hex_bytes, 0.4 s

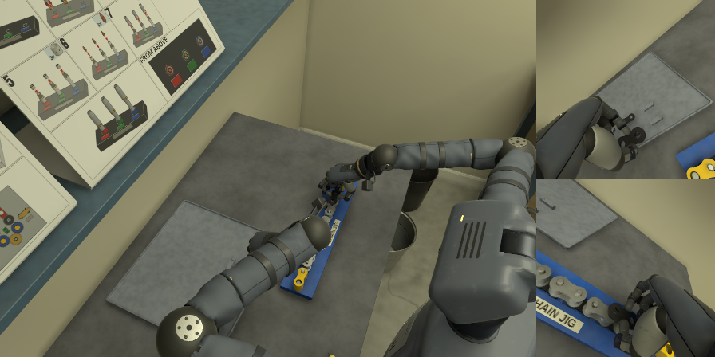R 208 997 842, -6 100 -5, -92 -4 39, 8, tips 17 30 107, 18 62 109, 6 45 63, -10 43 56, -22 42 51. L 6 892 551, 0 100 0, 91 0 -42, 8, tips 15 -30 124, 16 -61 125, 6 -45 62, -10 -43 56, -22 -42 51. Base. Camera 1056, 1 74 68, 100 -1 0

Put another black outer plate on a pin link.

7F77FC86A7E780581CFFF800800800800800800800800800800800800800800800800800800800800800FFF800800800800800800800800800800800800800800800800800800
